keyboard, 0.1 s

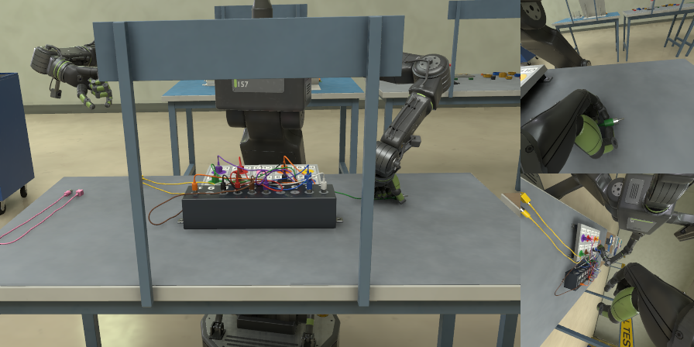R -439 259 1434, 40 51 -76, 89 -1 46, 13, tips 15 27 124, 15 66 125, 6 43 74, -10 40 66, -22 39 59. L 363 534 1384, 47 87 14, 29 0 -96, 7, tips 18 -28 106, 19 -56 108, 6 -43 74, -10 -40 66, -21 -39 60. Base. Camera 530, -1 31 95, 100 2 0

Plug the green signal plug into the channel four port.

R> x1 L> x2 index 0 2 0
